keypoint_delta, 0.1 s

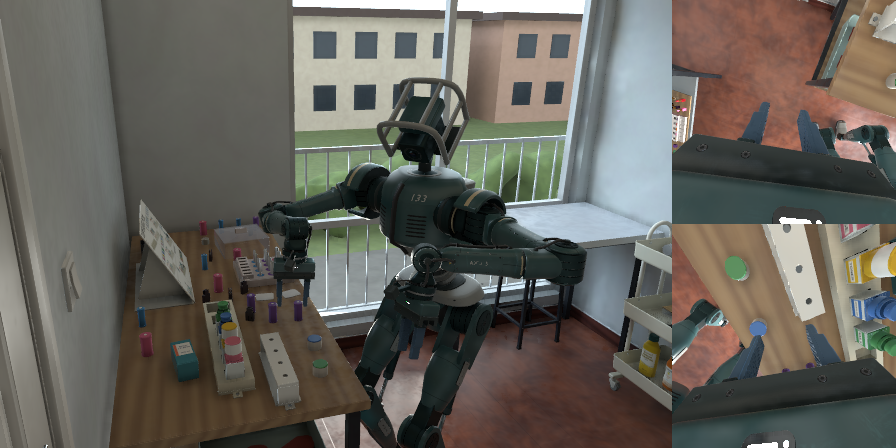R -115 692 1382, -6 100 -8, -99 -7 -14, 60. L 167 656 1080, -16 97 -21, -39 13 91, 40. Base. Camera 853, 0 32 95, 100 -1 0

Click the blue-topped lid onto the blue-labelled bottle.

R528540512505498528514503492 L500500500 B500500500
